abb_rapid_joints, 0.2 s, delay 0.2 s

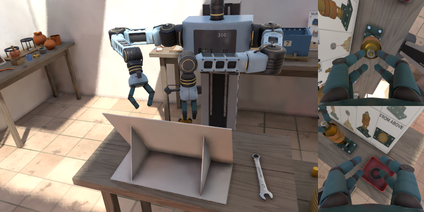R joints 73 88 -74 132 -98 55 -79, 451 -246 957, 47 33 -82, 58 -82 0, 39, tips 19 -28 131, 19 28 131, -19 27 131, -19 -27 131. L joints 88 7 -84 78 -93 95 -92, 473 -38 944, 0 0 -100, -95 -30 0, 23, tips 18 20 131, 19 -20 131, -19 -15 129, -19 16 130. Torso joints 659. Base. Camera 1336 197 1503, -80 -34 -50, -34 94 -9
T_ROB_R: MoveAbsJ [72.8,88.0,-74.4,132.4,-98.2,54.8,-78.8], vmax, fine, tool0;
T_ROB_R: g_MoveTo 39.3;
T_ROB_R: Set_thumb [18.5,-27.8,131.2];
T_ROB_R: Set_index [18.6,27.7,131.2];
T_ROB_R: Set_middle [-18.6,27.1,130.8];
T_ROB_R: Set_ring [-18.6,-27.0,130.8];
T_ROB_L: MoveAbsJ [87.9,6.9,-84.1,78.2,-93.2,94.9,-91.6], vmax, fine, tool0;
T_ROB_L: g_MoveTo 23.0;
T_ROB_L: Set_thumb [18.5,19.6,131.1];
T_ROB_L: Set_index [18.6,-19.6,131.5];
T_ROB_L: Set_middle [-18.6,-14.8,129.5];
T_ROB_L: Set_ring [-18.6,15.7,129.8];
Set_torso [659.5];
Set_base [0.0,0.0,0.0];

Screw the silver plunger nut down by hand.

T_ROB_R: g_MoveTo 39.0;
T_ROB_R: Set_thumb [18.5,-28.0,131.2];
T_ROB_R: Set_index [18.6,27.5,131.2];
T_ROB_R: Set_middle [-18.6,27.0,131.1];
T_ROB_R: Set_ring [-18.6,-26.9,130.6];
T_ROB_L: MoveAbsJ [87.3,4.9,-83.3,78.9,-94.0,95.7,-25.4], vmax, fine, tool0;
T_ROB_L: g_MoveTo 23.4;
T_ROB_L: Set_thumb [18.5,19.2,131.2];
T_ROB_L: Set_index [18.6,-19.5,131.5];
T_ROB_L: Set_middle [-18.6,-19.1,130.8];
T_ROB_L: Set_ring [-18.6,19.6,131.2];
Set_base [0.0,0.1,0.0];
